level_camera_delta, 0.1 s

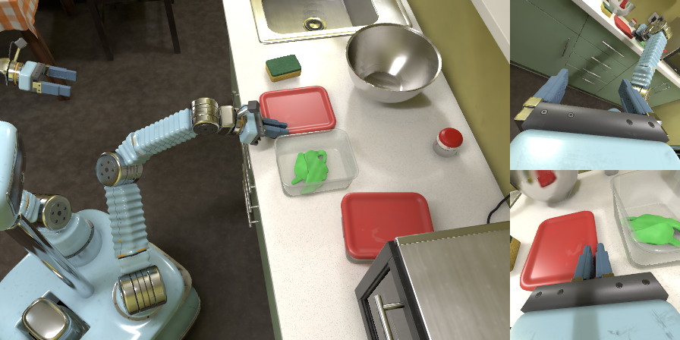R 78 986 723, 89 44 14, 16 1 -99, 11. L -534 995 896, 95 32 3, 16 -38 -91, 94. Camera 1927, 0 86 52, 100 -1 0

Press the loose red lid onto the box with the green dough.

R500499500500500500489 L500500500500500500500
